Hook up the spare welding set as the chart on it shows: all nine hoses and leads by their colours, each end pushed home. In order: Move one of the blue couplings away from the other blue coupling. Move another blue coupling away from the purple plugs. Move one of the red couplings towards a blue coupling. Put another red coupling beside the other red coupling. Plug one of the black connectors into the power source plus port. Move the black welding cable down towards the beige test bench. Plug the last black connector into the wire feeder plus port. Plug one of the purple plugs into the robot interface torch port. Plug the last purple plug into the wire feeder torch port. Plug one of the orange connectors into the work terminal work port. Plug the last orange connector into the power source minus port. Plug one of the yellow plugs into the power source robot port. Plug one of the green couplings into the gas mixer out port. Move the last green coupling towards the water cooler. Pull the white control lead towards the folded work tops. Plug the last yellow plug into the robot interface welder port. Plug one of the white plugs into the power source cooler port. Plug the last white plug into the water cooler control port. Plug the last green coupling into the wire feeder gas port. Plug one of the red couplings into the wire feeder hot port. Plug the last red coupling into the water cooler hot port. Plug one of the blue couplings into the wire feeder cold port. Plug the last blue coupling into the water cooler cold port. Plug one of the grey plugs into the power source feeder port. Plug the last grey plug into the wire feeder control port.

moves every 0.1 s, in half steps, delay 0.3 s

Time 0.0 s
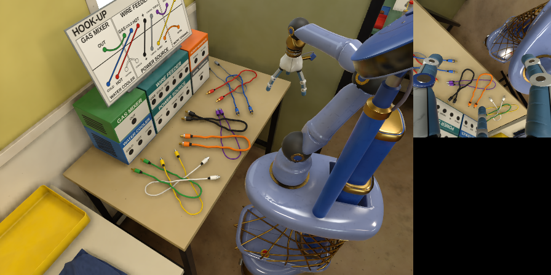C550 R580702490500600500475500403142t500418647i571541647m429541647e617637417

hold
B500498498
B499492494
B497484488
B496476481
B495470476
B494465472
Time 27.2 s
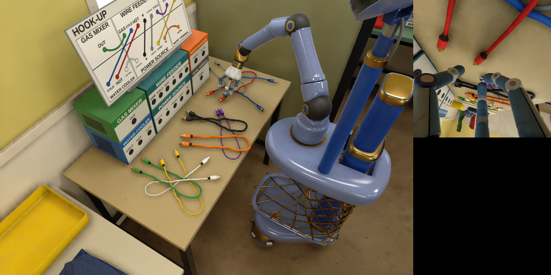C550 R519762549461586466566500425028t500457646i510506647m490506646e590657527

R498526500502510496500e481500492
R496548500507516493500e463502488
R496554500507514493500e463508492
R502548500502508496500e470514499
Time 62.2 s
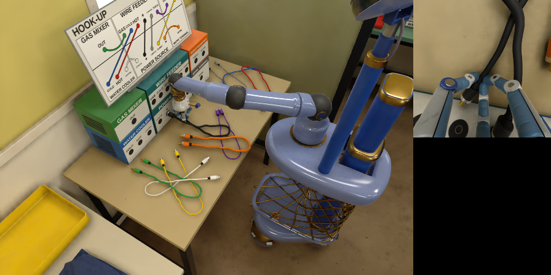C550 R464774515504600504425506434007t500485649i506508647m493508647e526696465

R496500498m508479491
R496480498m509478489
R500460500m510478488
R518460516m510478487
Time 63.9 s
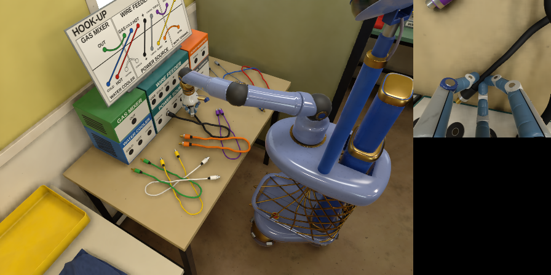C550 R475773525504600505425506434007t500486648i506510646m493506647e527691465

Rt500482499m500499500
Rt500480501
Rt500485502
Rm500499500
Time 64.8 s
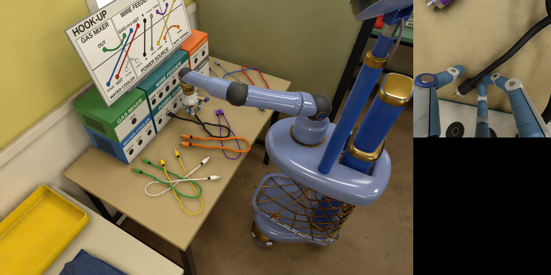C550 R475773525504600505425506434027t500457647i509506646m490507647e527691464

R489474507533498536500
R487478507540498542500
R489480509540498542500
R491484509536500538500
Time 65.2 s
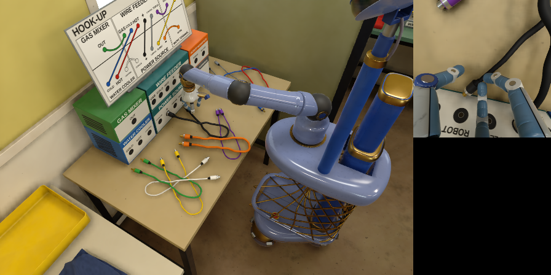C550 R474767525500600508425505434028t500456647i510505646m490506647e529685460

R495488508531500531500
R498494504520500518500
hold
R500500500
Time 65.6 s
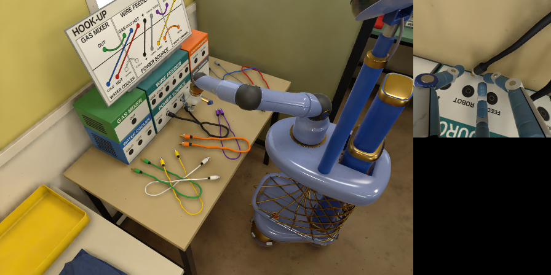C550 R470762528468587536425500434028t500456647i510506646m490506647e536677444

hold
R500502500500502500500
R488516501500512500500
R477528504500520500500
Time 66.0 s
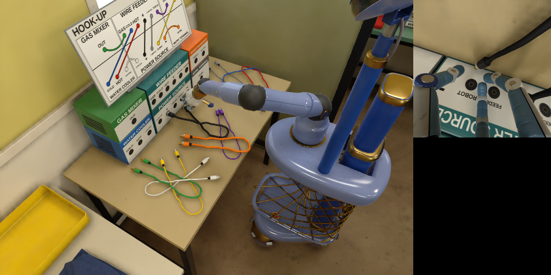C550 R470761529461581544425500434028t500456647i510506646m490506647e537675442

R471536505502524500500
R473540505502524500500
R484540502500516500500
R494536501500506500500
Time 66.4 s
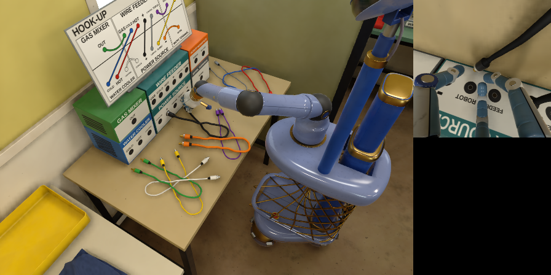C550 R468763529464581546421500438028t500456647i510505646m490506647e535682440

R500520500
R500506500
Ri501501501
hold
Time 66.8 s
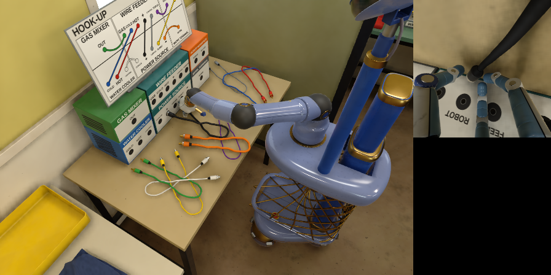C550 R464772530471581551413500450028t500456647i510506646m490506647e531695438

Rt500511500m505497499
Rt500513504
Rt500516502i495497499
Rt500518499i491495497
Rt500523495i488493496
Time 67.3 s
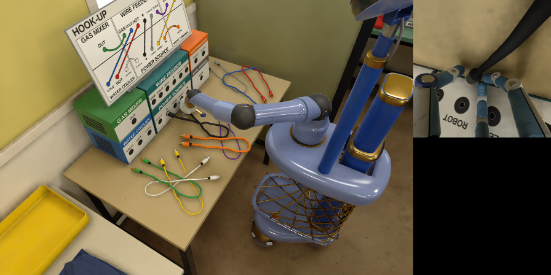C550 R464773530471581551413500450028t500457647i509505646m490506647e531696438

Rt500524494i488491495m502498499
Rt500525493i487487492m504495497
Rt500526491i489482489m506491494
Ri493479490m509487492
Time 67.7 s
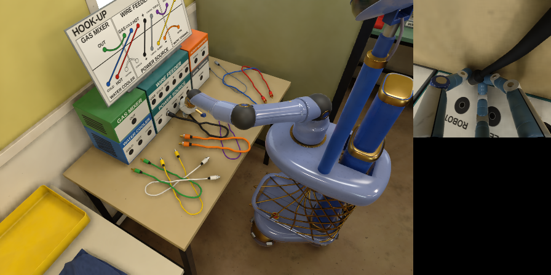C550 R464773530471581551413500450015t500472650i507507647m493506647e531696438

Ri495479491m511484490
hold
hold
hold
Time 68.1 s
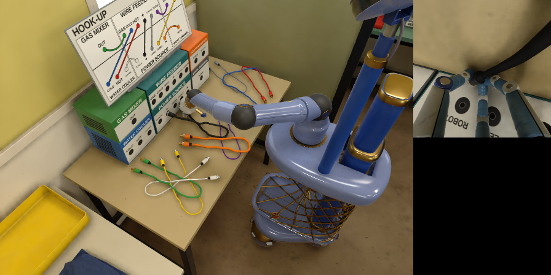C550 R464773530471581551413500450014t500474651i505509648m492507647e531696438

R496474502t500526489i485488490m513492492
R496448502t500538480i472481476m526484479
R498434502t500547471i464475461m535479465
R496436502t500545472m535477464
